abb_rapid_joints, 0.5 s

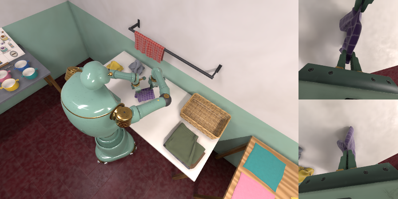R joints 86 24 -91 78 123 -100 -65, 509 -109 172, -13 10 -99, -51 -86 -1, 3. L joints 56 4 -66 101 96 -137 98, 402 -44 170, 15 -8 -99, -52 -86 -1, 14. Torso joints 368. Base. Camera -155 -552 1288, 43 29 -86, 64 -77 6
T_ROB_R: MoveAbsJ [85.7,24.4,-91.1,78.3,122.7,-100.2,-65.0], vmax, fine, tool0;
T_ROB_R: g_MoveTo 2.9;
T_ROB_L: MoveAbsJ [56.2,3.9,-65.8,101.4,95.7,-136.8,98.3], vmax, fine, tool0;
T_ROB_L: g_MoveTo 14.4;
Set_torso [367.8];
Set_base [0.0,0.0,0.0];

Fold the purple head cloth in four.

T_ROB_R: MoveAbsJ [84.6,28.5,-89.6,83.6,118.3,-93.6,-59.2], vmax, fine, tool0;
T_ROB_R: g_MoveTo 3.9;
T_ROB_L: MoveAbsJ [57.2,5.4,-66.2,101.9,96.1,-138.3,90.1], vmax, fine, tool0;
T_ROB_L: g_MoveTo 11.8;
Set_base [0.0,0.1,0.0];
